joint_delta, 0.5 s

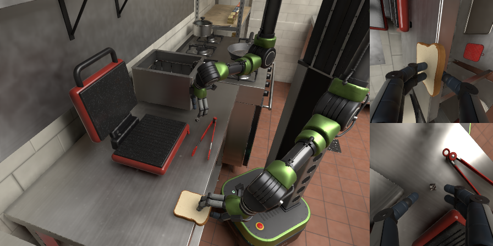R joints -13 -6 105 -40 -106 -84, 412 -213 61, 0 0 -100, 3 100 0, 50, tips 0 -34 145, 12 33 146, -12 33 146. L joints 15 12 67 18 -69 -65, 625 225 14, 62 -61 -50, -35 36 -87, 15, tips 0 16 145, 12 -16 147, -12 -16 147. Torso joints 805. Camera 871 575 703, -35 -70 -62, -90 44 1

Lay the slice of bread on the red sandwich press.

R502500500501501497501t500499499i500500500m500500500 L494495547486455523495t500498500i500503499m500503499
